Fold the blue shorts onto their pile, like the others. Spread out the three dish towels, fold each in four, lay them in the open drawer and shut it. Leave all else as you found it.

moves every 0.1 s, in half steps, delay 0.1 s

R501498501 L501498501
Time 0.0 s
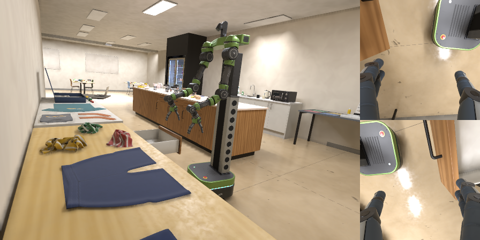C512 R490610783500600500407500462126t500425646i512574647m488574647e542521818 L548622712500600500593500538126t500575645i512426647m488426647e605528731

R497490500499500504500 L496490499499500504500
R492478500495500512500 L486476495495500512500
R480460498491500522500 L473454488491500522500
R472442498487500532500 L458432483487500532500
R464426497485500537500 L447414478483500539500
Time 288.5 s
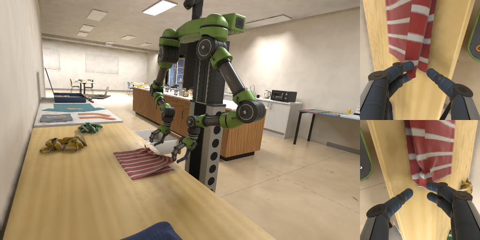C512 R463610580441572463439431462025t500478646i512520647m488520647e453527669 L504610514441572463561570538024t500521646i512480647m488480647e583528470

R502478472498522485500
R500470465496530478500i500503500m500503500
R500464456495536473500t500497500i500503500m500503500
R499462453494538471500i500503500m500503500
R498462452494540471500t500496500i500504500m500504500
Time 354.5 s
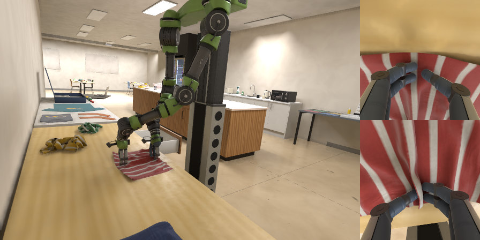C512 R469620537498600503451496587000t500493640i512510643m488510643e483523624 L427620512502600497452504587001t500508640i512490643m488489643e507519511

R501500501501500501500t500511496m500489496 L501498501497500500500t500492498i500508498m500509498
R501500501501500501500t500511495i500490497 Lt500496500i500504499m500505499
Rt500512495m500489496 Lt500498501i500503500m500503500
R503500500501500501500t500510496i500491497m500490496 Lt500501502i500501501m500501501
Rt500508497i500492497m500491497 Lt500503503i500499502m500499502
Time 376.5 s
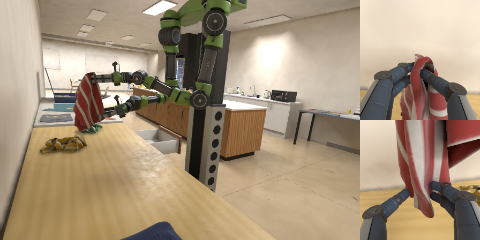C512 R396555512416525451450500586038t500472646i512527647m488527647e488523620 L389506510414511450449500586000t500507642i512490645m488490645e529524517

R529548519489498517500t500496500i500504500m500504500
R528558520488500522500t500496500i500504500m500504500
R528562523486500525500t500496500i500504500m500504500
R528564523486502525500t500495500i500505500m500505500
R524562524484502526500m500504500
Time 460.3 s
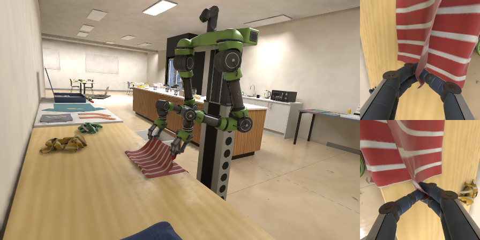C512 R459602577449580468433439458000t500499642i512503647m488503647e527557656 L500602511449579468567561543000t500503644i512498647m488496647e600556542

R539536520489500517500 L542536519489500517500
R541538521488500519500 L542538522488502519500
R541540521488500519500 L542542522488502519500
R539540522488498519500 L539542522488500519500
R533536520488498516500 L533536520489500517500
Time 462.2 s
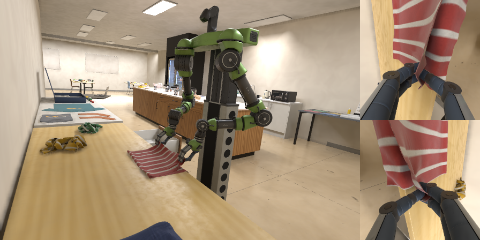C512 R470613583435564459446423466000t500500642i512504648m488503647e523546680 L511613517435564460554577534000t500503644i512498647m488496647e622544532

R520524510495500509500 L519524512495500509500
R520526513495500509500 L520526513495500509500
R519524512495500509500 L519524512495500509500
R513518509 L513516509
R507510504
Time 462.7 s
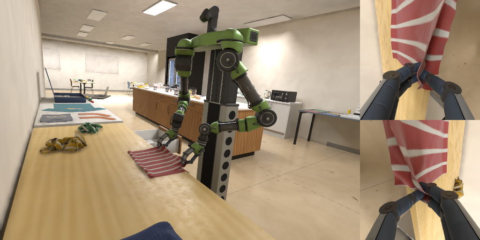C512 R473617585432559457450419468000t500500642i512504648m488503647e512544685 L515617520432559457550581531000t500503644i512498647m488496647e623542520

R504504501499500501500
hold
hold
hold
hold
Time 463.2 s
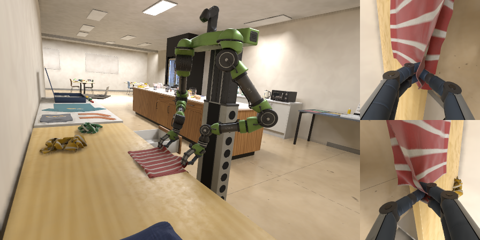C512 R475619586431558456451418469000t500500642i512504648m488504647e508544686 L516618520431558457549582531000t500503644i512498647m488496647e623541515

Rt500520487m500478487 Lt500475484i500520487m500523487
Rt500509494i500489492m500489492 Lt500486491i500509493m500512492
Rt500486502i500511499m500511499 Lt500510499i500487499m500490498
Rt500470504i500521500m500521500 Lt500522501i500476500m500476499
Rt500468505i500525499m500527500 Lt500530502i500477500m500476500
Rt500476502 Li500480501m500480501
Rt500490500m500510499 Lt500511500i500489500m500491500
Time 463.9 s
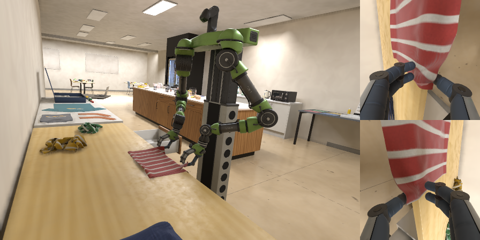C512 R475619586431557456451418469027t500477645i512521647m488521647e508544686 L516618520431558457549582531026t500522645i512479646m488478646e623541515

Rt500497500i500504500m500503500 Lt500503500i500495500m500497500
Rt500501500i500501500
Rt500501500
hold
hold
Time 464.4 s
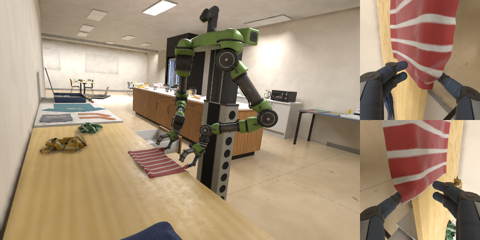C512 R475619586431557456452418469046t500468645i512531646m488531647e508544686 L516618520431558457549582531046t500533645i512469646m488469646e623541515

hold
B496500500
B484500501
L501500501 B469501501
B455501501
R510496507 B447501502
B445500502
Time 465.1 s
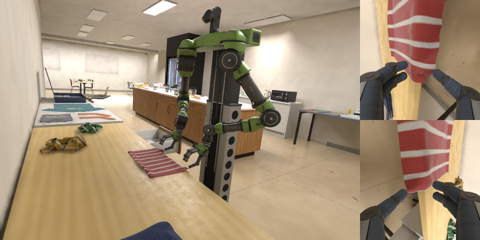C512 R483619591431558456451418469046t500468645i512531646m488531647e516543692 L524619525431558457549581531046t500533645i512469646m488469646e632541520

B451501502
B463501501
B480500501
hold
hold
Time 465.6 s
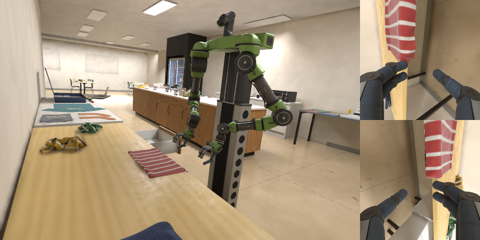C512 R504618603431557456452418469046t500468645i512531646m488531647e536544702 L546618538431557456548582531046t500533645i512469646m488469646e651541533

hold
hold
hold
hold
hold
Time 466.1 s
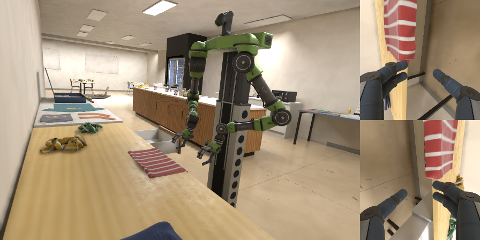C512 R502619602431558456452418469046t500468645i512531646m488531647e535544702 L544618537431558456549582531046t500533645i512469646m488469646e651541532

hold
hold
hold
hold
hold
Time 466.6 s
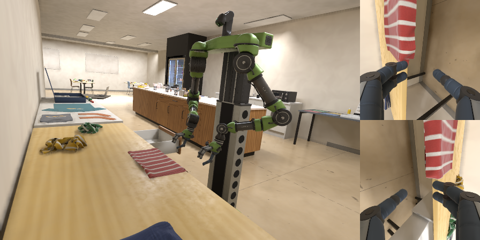C512 R502619602431558456452418469046t500468645i512531646m488531647e535544702 L544619537431558456549582531046t500533645i512469646m488469646e651541533

hold
R501502493499500501500t500499500i500501500m500501500 L494492497504496501500
R504506484497500503500t500497500i500503500m500503500 L487484493511490502500i500499500m500499500
R504510471496500507500 L477470487522484506500
R507512463493500510500t500496500i500504500m500504500 L470460483529478507500t500501500
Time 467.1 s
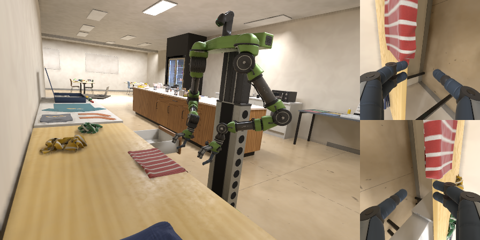C512 R503619601431556455453417469049t500466645i512533646m488532647e532545701 L543617536432559456547581535046t500533645i512469646m488469646e652541539

R508516456492502512500 L464452480532476510500i500499500
R508516453492502512500t500496500i500504500m500504500 L459448479534474510500i500499500m500499500
R508518453492502512500 L459448479536472511500
R509516451492500512500t500496500i500504500m500504500 L458448478536472511500t500501500i500498500m500498500
R509516451492500512500 L454454479534472510500
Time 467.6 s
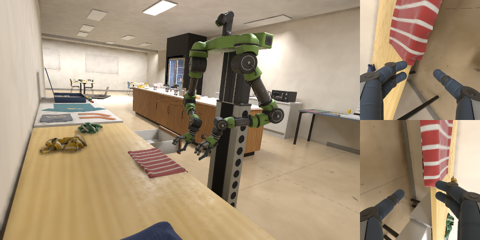C512 R504622593426549454458413473058t500462645i512537646m488537647e525549694 L537609533435564458536574557048t500533645i512468646m488468646e650544559

R508512453493500510500t500497500i500503500m500503500 L445462480533472506500t500501500
R505510453493500510500 L435474482533470503500
R505508453493500510500t500498500i500502500m500503500 L426482483533468500500t500501500i500499500
R505508453493500510500 L421486485532468497500
R505508453493500510500t500498500i500503500m500503500 L419488485532468497500t500502500i500499500m500499500
